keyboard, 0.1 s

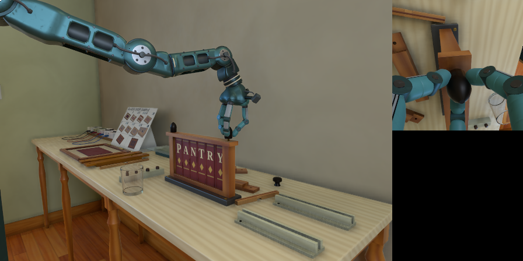R 107 122 889, -17 98 -4, -97 -18 -14, 21, tips 0 -18 152, 17 10 152, -17 10 152. Base. Camera 364, 0 13 99, 100 2 0

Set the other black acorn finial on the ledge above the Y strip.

> f1 e7 x15 middle 0 -1 0
